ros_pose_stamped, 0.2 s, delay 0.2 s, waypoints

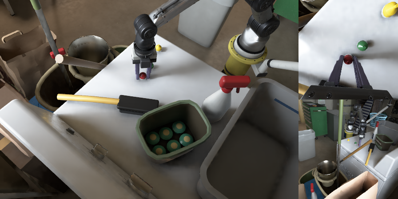R 510 155 931, 0 0 -100, -100 -1 0, 29. Camera 591 666 1637, -11 -49 -86, -99 13 5
pose: {position: {x: 0.5095, y: 0.1547, z: 0.9312}, orientation: {x: 0.712, y: -0.702, z: 0.002, w: 0.000}}
gripper: {position: 0.0287}

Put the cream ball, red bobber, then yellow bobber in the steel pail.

pose: {position: {x: 0.5280, y: 0.1422, z: 0.9512}, orientation: {x: 0.716, y: -0.698, z: 0.001, w: 0.000}}
gripper: {position: 0.0001}
